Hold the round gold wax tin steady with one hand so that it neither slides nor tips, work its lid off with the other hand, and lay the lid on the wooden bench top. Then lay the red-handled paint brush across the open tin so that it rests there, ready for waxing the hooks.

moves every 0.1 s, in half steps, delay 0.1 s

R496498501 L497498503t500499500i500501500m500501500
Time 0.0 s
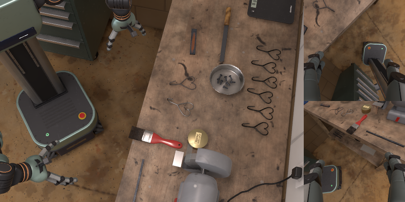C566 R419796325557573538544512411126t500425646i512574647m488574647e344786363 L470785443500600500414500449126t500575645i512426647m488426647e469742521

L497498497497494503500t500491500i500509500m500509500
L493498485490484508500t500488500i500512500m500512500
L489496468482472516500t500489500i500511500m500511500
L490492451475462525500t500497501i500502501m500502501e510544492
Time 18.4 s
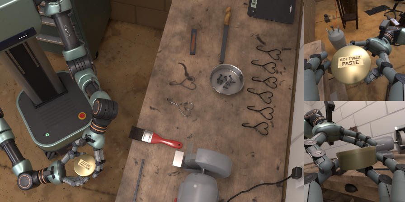C566 R432822329594472518522514403051t500462645i512551646m488509641e332818382 L432816329460564435420511559102t500557646i512437647m488440647e421814430

L501492502i500506500m500503500
L502488499499500498500
L502486499
L502488499499502498500
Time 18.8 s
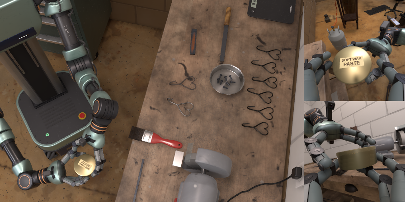C566 R432822329594472518522514403052t500462645i512551646m488510641e332818382 L433815329461565434420511559098t500558646i512442646m488443647e421813429

hold
R499496503 L501496502499500498500
hold
hold
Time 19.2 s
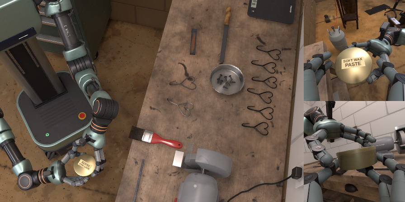C566 R432822329594472518522514403052t500462645i512551646m488510641e332818382 L433814328461565434420512559098t500558646i512442646m488443647e421813429

Lt500493500m500510500
Lt500489500m500525500
Lm500524500
Lm500523499
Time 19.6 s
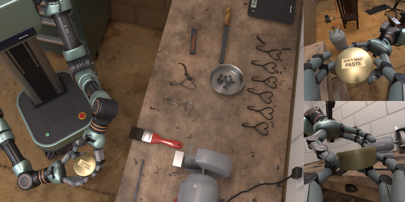C566 R432822329594472518523514404052t500461645i512551646m488510641e332818382 L434814328461565434420513559083t500549646i512442646m488455647e422813429

Rt500524494m500499500 Lt500496500m500524497
Lt500491498m500524497
Lt500485497
Lt500482497
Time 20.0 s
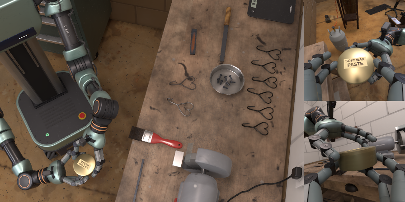C566 R432822329594472518523513404051t500461645i512551646m488509641e332818382 L434814328462565434420513559082t500549644i512442646m488456647e422812429

Lt500480497
Lt500478498
Lt500478499
L497498503
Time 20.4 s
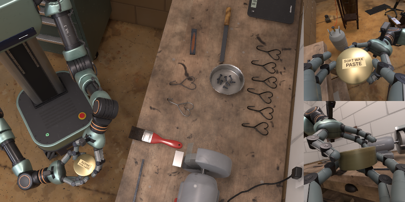C566 R432822329594472518522514403051t500462645i512551646m488509641e332818382 L433814328461565434420512559080t500545644i512442646m488453647e421813429

Rt500523495m500501500
hold
L499496503
L499492503
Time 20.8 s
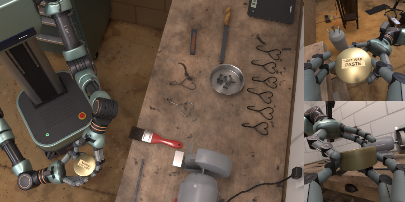C566 R432822329594472518523514404052t500462645i512551646m488510641e332818381 L433814328461565434420512559080t500544645i512442646m488452647e421813429

L499488503
L499486503
L498482501
L498478501
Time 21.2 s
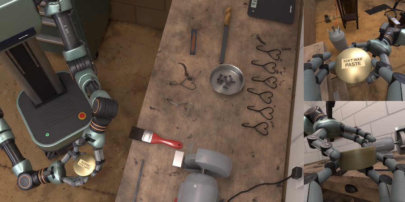C566 R432822329594472518522513403052t500462645i512551646m488510641e332818381 L433811328461565434420512559080t500544645i512442646m488452648e422812428

L499474503
L499474504
L499476503
hold
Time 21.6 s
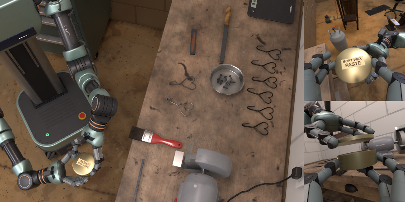C566 R432822329594472518522514403052t500462645i512551646m488510641e332818381 L433807328461565434420512559079t500544645i512442646m488452648e423810427

hold
hold
hold
L508492518
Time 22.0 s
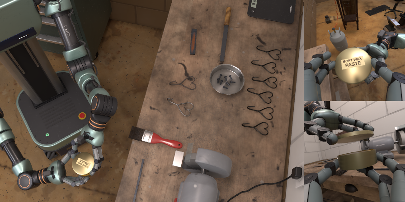C566 R432822329594472518522514403052t500462645i512551646m488510641e332818382 L433807328461565434420512559079t500544645i512442646m488452648e423810427

L519488538
L535488554502500499500
L548494562
L563504569504500499500
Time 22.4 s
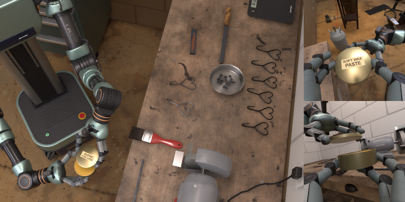C566 R432822329594472518522514403052t500462645i512551646m488510641e332818382 L441805339462566435420512559079t500544645i512442646m488452648e429812432

L571516573506500498500
L578524575506500498500
L579530573506500498500
L580532570507500496500
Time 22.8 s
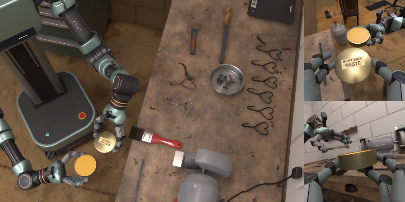C566 R432822329594472518522514403052t500462645i512551646m488510641e332818381 L456810353463568437420511559079t500544645i512442646m488452648e443814446

L580532570507500496500
L580532570507500496500
L579532571507500496500
L581532572509500495500
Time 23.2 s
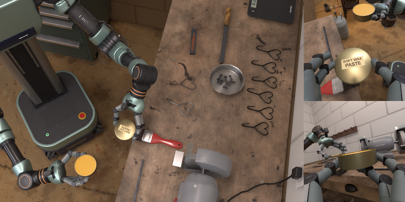C566 R432822329594472518522514403052t500462645i512551646m488510641e332818381 L475818369465573441421510560079t500544645i512442646m488452648e454812460

L578530569507500496500
L578530569507500496500
L572530564507500496500
L561530557
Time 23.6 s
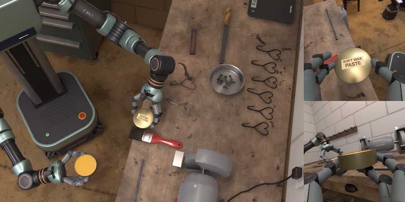C566 R432822329594472518522514403052t500462645i512551646m488510641e332818381 L492825382467577445421509561079t500544645i512442646m488452648e461808471

L552534548506500498500
L541538539
L531542530503500497500
L519544519
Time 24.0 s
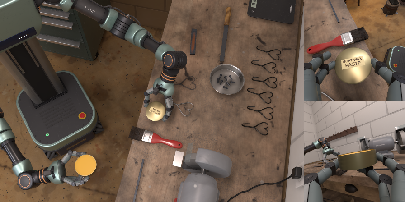C566 R432822329594472518522514403052t500462645i512551646m488510641e332818381 L499833389467578447421509561079t500544645i512442646m488452648e464806476

L508542510
L501534504502498499500
L499526503
L496518501
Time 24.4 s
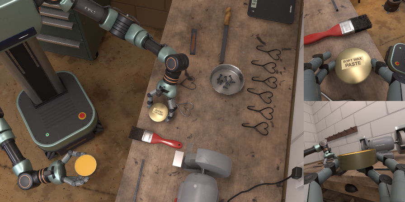C566 R432822329594472518522514403052t500462645i512551646m488510641e332818381 L501841391468579447421508560079t500544645i512442646m488452648e462807476

L496514501
hold
Lt500505500
Lt500508500
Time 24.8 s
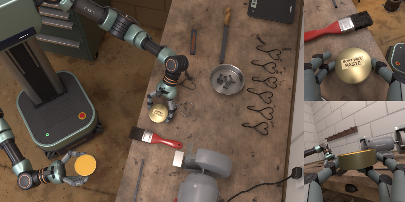C566 R432822329594472518522514403052t500462645i512551646m488510641e332818381 L501842390468579447421508560082t500549645i512442646m488456648e462808475

Lt500509500
Lt500501500m500515498
Lt500494500m500500501
Li500499500m500492501
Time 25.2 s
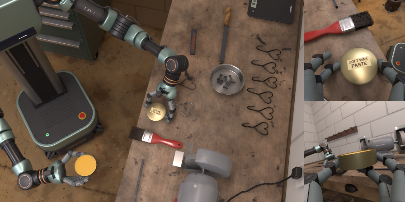C566 R432822329594472518522514403052t500462645i512551646m488510641e332818381 L501842390468579447421509560087t500557645i512442646m488464647e462808476

L496502501t500495501i500497500m500491501
Lt500498501i500496500m500492500
Lt500501501i500495500m500493500
Lt500507500i500494500m500483499
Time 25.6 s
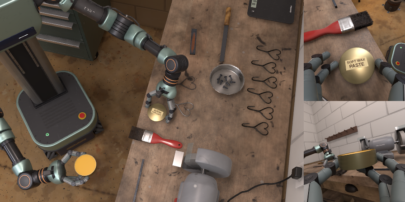C566 R432822329594472518522514403052t500462645i512551646m488510641e332818381 L501842391468579447421508560093t500555645i512438647m488452648e462808475

Lt500507500i500498500m500486499
Lt500508500i500502500m500491499
Li500505500
hold
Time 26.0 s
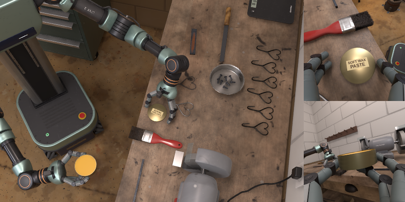C566 R432822329594472518522514403052t500462645i512551646m488510641e332818381 L501842390468579447421508560103t500561646i512439647m488441647e462807475

Lt500504499
L496500501
L494484502i500501500
L494464500
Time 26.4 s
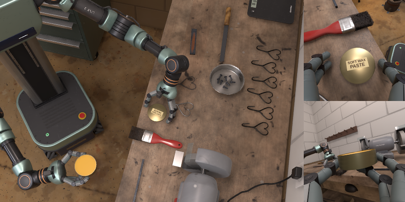C566 R432822329594472518522514403052t500462645i512551646m488510641e332818381 L501841390468579448421508560106t500563645i512440647m488441647e462807475

L490440495497502499500t500498501
L481428487t500497501
L461432471496500501500
L440440453494500502500t500498500
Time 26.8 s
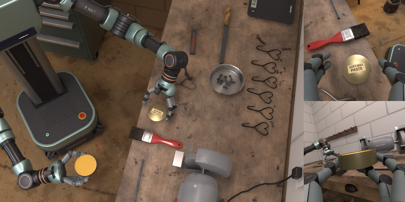C566 R432822329594472518522514403052t500462645i512551646m488510641e332818381 L497829387468578447421509561103t500561646i512441646m488441647e463806474

L425450441493500504500
L421458436493500504500
L418460432493500504500
L419460434493500504500
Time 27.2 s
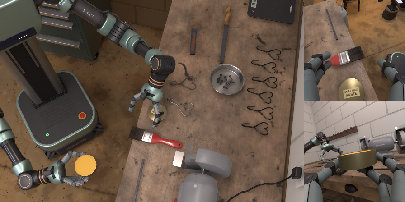C566 R432822329594472518522514403052t500462645i512551646m488510641e332818381 L482820374466575443421509560102t500560646i512441647m488441647e458810466

L420462436493500504500
L417462435493500504500
L417460435493500504500
L419460434493500504500
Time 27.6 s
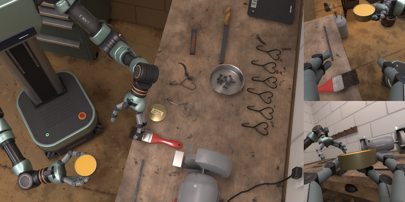C566 R432822329594472518522514403052t500462645i512551646m488510641e332818381 L466813361464571440420510559102t500560646i512441647m488441647e450813453

L419462434492500503500
L420462436492500503500
L423464439493500504500
L428466442495500504500
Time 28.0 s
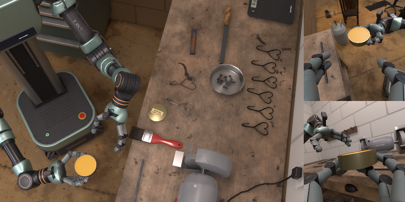C566 R432822329594472518522514403052t500462645i512551646m488510641e332818382 L450805347462567436420510559102t500560646i512441647m488441647e438813439

L433480444496500501500
L440496448496500501500
L453518455496500501500
L466532463
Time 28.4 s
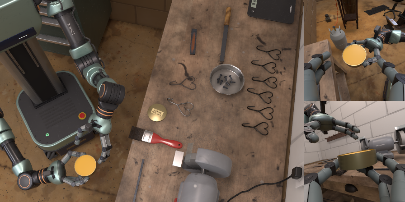C566 R432822329594472518522514403052t500462645i512551646m488510641e332818382 L437805335461565435420511559102t500560646i512441646m488441647e427812430

L478540472498500501500
L482538479
L489532485
L490524489
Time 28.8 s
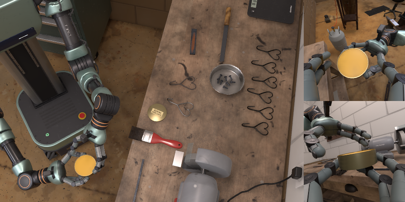C566 R432822329594472518522514403052t500462645i512551646m488510641e332818382 L434813330460564434420511559102t500560646i512441646m488441647e422813429

L493518492
L494514496
L496508499
L498502501
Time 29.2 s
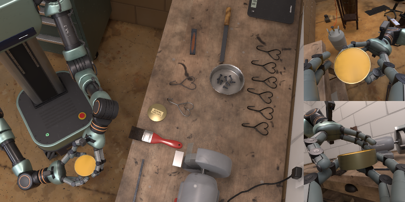C566 R432822329594472518522514403052t500462645i512551646m488510641e332818382 L433816329460564434420511559102t500560646i512441646m488441647e421814430

hold
hold
Lt500491500m500508500
Lt500485500m500523501
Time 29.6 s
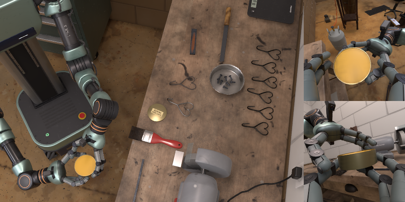C566 R432822329594472518522514403052t500462645i512551646m488510641e332818382 L433816328460564434420511559095t500555646i512441647m488445647e421814429

Lt500485500m500523501
Lm500521499
Lm500524498
Lt500493498m500524497
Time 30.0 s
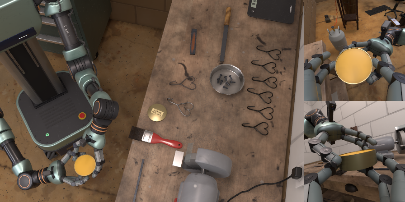C566 R432822329594472518523513404052t500462645i512551646m488510641e332818382 L433815328461564434420511559081t500546646i512441646m488455648e421813429

Lt500487497m500524497
Lt500484496m500524497
Lt500481496
L495498504t500479496
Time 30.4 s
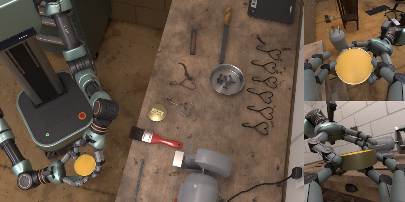C566 R432822329594472518523513404052t500462645i512551646m488510641e332818382 L433816328461564434420511559079t500544644i512441646m488454648e421813429

Lt500480497m500526497
hold
Rt500518497i500475498m500499500
Rt500506499i500491500
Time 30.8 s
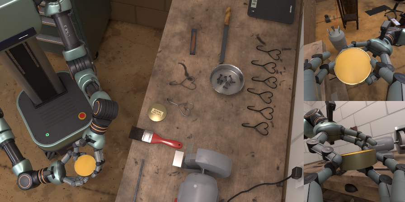C566 R432822329594472518522514403052t500462645i512551646m488510641e332818382 L433816328461564434420511559078t500542644i512441646m488452648e421813429

Rt500499500i500501500m500501500
Rt500498500i500502500m500503500
Rt500497500i500503500m500505500
Rt500497500i500504500m500505501
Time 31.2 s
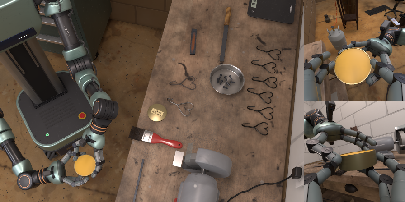C566 R432822329594472518522514403057t500458645i512553646m488512641e332818382 L433816328460564434420511559078t500542644i512441647m488452648e421813429

Rt500488500i500511500m500524504
Rt500481500i500514501m500540505
Rt500484500i500514500m500538503
Rt500491500i500507500m500527501
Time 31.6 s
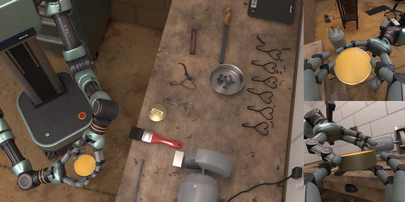C566 R432822329594472518522514403099t500442645i512568647m488546647e332818381 L433816328460564434420511559078t500542644i512441646m488452648e421814429

Ri500499500
Ri500495500m500506500
Ri500494500
Ri500494500
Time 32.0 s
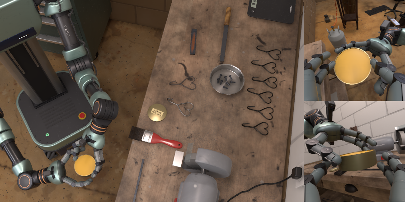C566 R432822329594472518522514403106t500439645i512565647m488559647e332818382 L433816328460564434420511559078t500542644i512441647m488452648e421814429

Ri500495500
hold
Ri500498500
hold
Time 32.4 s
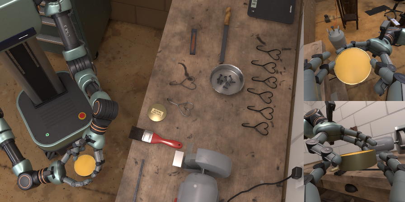C566 R432822329594472518522514403104t500438645i512561646m488559647e332818382 L433816328460564434420511559078t500542644i512441646m488452648e421813429

hold
hold
hold
hold
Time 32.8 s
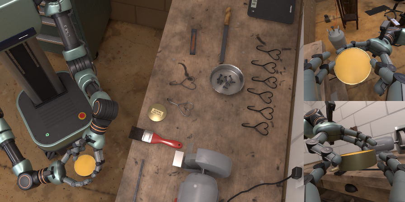C566 R432822329594472518522514403104t500439645i512560646m488559647e332818382 L433816328460564434420511559078t500542644i512441647m488452648e421813429

R496498501
R481502500
R465506495 L499494503
R447512493 L501478504
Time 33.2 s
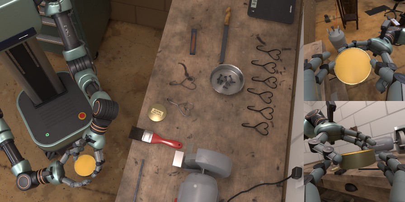C566 R429823328594472518522514403104t500439645i512560646m488559647e329819382 L433816329460564434420511559078t500542644i512441647m488452648e421813429

R438514491 L506458504
R436516492 L512438504500494500500
R441514493 L517424507500488500500
R449512492 L527412510500480500500
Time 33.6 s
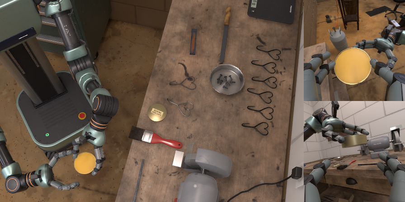C566 R416826326594472518522514403104t500439645i512560646m488559647e321823382 L435805329463564433418511556078t500542644i512441646m488452648e424810427

R456510494 L541408514500474500500
R463508496 L564426521500468500500
R468508498 L585452528500466500500
R474504498 L600484534500464500500
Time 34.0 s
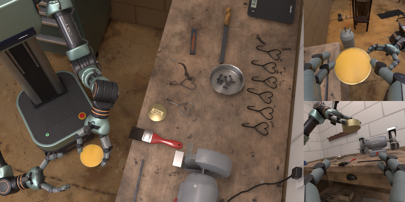C566 R408829324594472518522514403104t500439645i512560646m488559647e316825382 L451790333480564426407510534078t500542644i512441646m488452648e431806427

R483504499 L600502534500462500500
R490500501 L597512533500460500500
R494498502 L593512532497462499500
R496498501 L591512531499462498500
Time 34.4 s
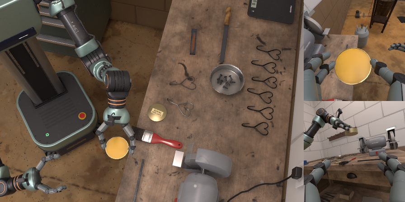C566 R406829324594472518522514403104t500439645i512560646m488559647e315825382 L469792339499564423401510511078t500542644i512441646m488452648e439808434

L590512529500460500500
L587512528500460500500
L588512530499460498500
L585510528499462498500
